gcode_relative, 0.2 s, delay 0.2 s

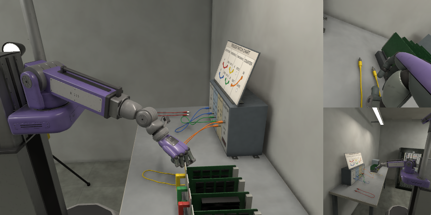R 617 -257 54, 16 0 -99, 77 -62 13, 7, tips 18 29 104, 18 66 105, 6 37 87, -9 31 78, -18 32 70. Base. Camera 563 -988 589, -2 93 -37, 100 0 -5

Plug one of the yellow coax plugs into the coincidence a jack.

G91 G1 X14.5 Y2.2 Z1.9 A2.1 B-0.8 C-11.8 S6.9
